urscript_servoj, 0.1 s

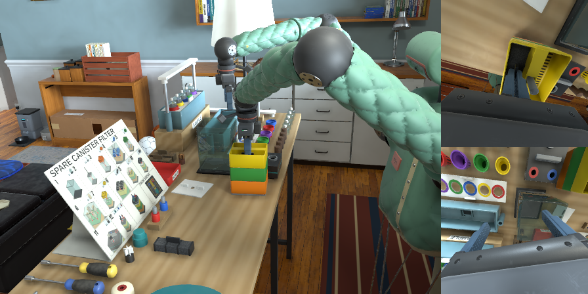R joints -16 121 26 111 -60 85 -149, 640 -476 247, 0 0 -100, 0 100 0, 110. L joints 131 6 -116 105 -52 65 67, 604 -190 151, 0 0 -100, -25 -97 0, 4. Torso joints 594. Base. Camera 755 1066 717, -4 -92 -39, -100 7 -5
servoj([-0.2866, 2.1095, 0.4487, 1.9322, -1.0549, 1.4884, -2.6025]) # right
rq_move(0) # right
servoj([2.2844, 0.1082, -2.0159, 1.8350, -0.9115, 1.1268, 1.1625]) # left
rq_move(246) # left
set_torso([0.594])
set_base([0.000, 0.000, 0.0000])

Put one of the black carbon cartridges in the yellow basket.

servoj([2.2842, 0.1077, -2.0156, 1.8334, -0.9101, 1.1290, 1.1614]) # left
rq_move(211) # left
set_base([0.000, 0.000, -0.0001])
